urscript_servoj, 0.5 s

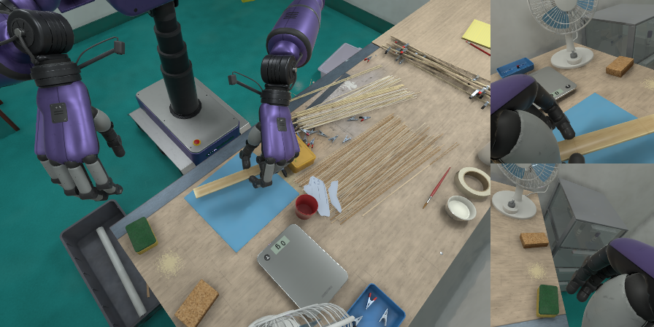R joints 64 72 -40 121 57 -99 75, 701 -584 225, 3 10 -99, 79 -61 -4, 88, tips 26 25 218, 37 139 219, 7 139 219, -22 140 212, -48 143 191. L joints 92 1 -96 65 71 -39 62, 883 -269 67, -13 -42 -90, -94 34 -2, 13, tips 29 -54 195, 30 -109 197, 11 -79 109, -17 -75 98, -39 -74 89. Torso joints 353. Camera 1225 -600 866, -40 37 -84, 67 74 0
servoj([1.1205, 1.2513, -0.6920, 2.1128, 0.9954, -1.7335, 1.3158]) # right
rq_move(122) # right
set_thumb([0.026, 0.025, 0.218]) # right
set_index([0.037, 0.139, 0.219]) # right
set_middle([0.007, 0.139, 0.219]) # right
set_ring([-0.022, 0.140, 0.212]) # right
set_little([-0.048, 0.143, 0.191]) # right
servoj([1.5997, 0.0194, -1.6744, 1.1396, 1.2449, -0.6880, 1.0881]) # left
rq_move(235) # left
set_thumb([0.029, -0.054, 0.195]) # left
set_index([0.030, -0.109, 0.197]) # left
set_middle([0.011, -0.079, 0.109]) # left
set_ring([-0.017, -0.075, 0.098]) # left
set_little([-0.039, -0.074, 0.089]) # left
set_torso([0.353])

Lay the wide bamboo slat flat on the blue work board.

servoj([1.1111, 1.2987, -0.6786, 2.1093, 1.0158, -1.7131, 1.2934]) # right
servoj([1.5806, 0.0122, -1.7351, 1.1653, 0.9895, -0.7398, 1.4576]) # left
rq_move(255) # left
set_thumb([0.031, -0.070, 0.190]) # left
set_index([0.033, -0.092, 0.190]) # left
set_ring([-0.018, -0.076, 0.098]) # left
set_little([-0.038, -0.074, 0.089]) # left
